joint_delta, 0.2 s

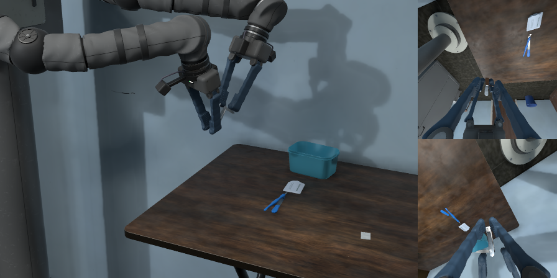R joints 70 -5 -62 49 -142 101 120, 632 127 171, -1 34 -94, -97 23 9, 10. L joints 89 -23 97 60 57 134 -9, 644 179 218, -11 -49 -87, 97 -23 0, 34. Camera 1487 -1040 678, -56 75 -35, 80 59 0

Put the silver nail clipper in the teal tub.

R500500500501500500500490 L509489551510511436535500
